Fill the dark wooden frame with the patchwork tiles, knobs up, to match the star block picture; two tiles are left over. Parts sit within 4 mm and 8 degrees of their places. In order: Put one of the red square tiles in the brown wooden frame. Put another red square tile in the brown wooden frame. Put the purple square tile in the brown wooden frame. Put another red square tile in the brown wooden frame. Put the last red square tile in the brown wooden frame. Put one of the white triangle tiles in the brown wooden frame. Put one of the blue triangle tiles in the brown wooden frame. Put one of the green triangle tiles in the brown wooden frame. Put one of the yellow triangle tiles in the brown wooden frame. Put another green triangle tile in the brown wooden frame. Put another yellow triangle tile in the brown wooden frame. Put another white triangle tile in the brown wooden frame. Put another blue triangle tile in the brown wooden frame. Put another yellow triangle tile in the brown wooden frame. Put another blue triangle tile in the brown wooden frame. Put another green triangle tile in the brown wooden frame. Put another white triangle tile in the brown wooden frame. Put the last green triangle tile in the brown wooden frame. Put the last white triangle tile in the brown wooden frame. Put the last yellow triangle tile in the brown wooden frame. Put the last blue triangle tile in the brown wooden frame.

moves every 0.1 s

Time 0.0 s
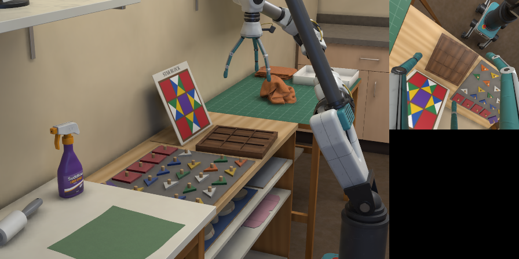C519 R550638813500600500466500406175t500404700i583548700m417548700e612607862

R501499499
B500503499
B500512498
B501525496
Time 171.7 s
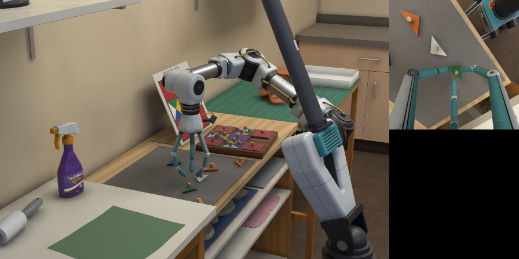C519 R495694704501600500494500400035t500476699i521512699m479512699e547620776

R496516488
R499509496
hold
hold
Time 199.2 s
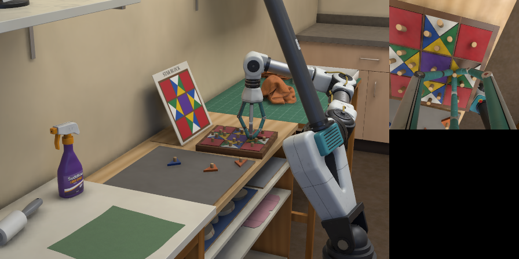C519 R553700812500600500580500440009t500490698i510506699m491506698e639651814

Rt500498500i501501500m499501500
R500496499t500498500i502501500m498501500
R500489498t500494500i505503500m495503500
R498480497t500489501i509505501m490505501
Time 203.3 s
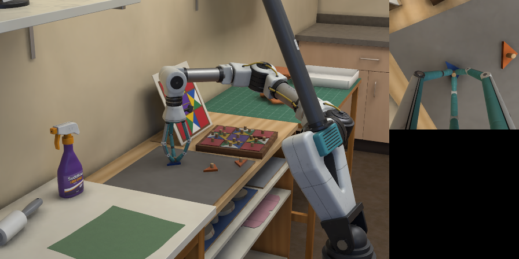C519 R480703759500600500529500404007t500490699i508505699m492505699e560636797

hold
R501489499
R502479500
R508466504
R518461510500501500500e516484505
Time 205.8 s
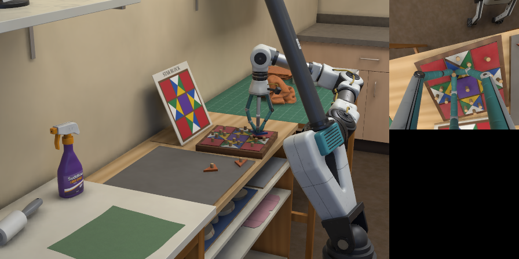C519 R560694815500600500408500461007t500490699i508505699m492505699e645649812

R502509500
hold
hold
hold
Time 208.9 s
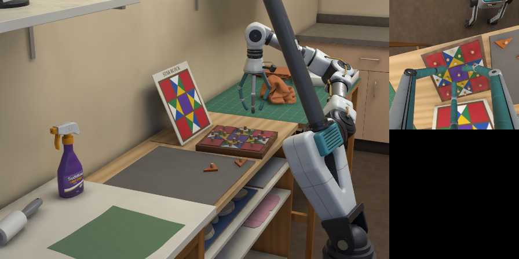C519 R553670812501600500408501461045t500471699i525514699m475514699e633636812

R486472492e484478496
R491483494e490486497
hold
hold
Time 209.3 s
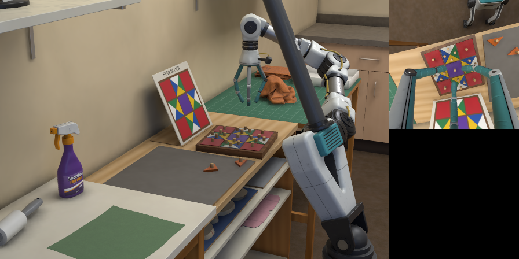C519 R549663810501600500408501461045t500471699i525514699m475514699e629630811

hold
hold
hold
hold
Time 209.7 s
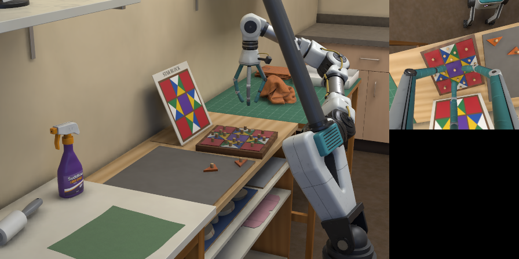C519 R549663810501600500408501461045t500471699i525514699m475514699e629630811

hold
hold
hold
hold
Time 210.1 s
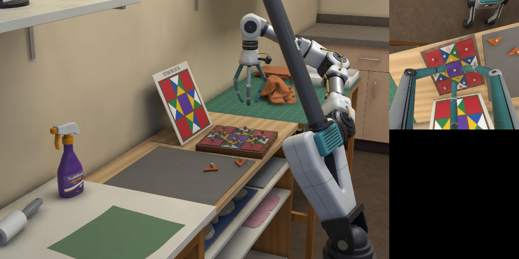C519 R549663810501600500408501461045t500471699i525514699m475514699e629630811

done
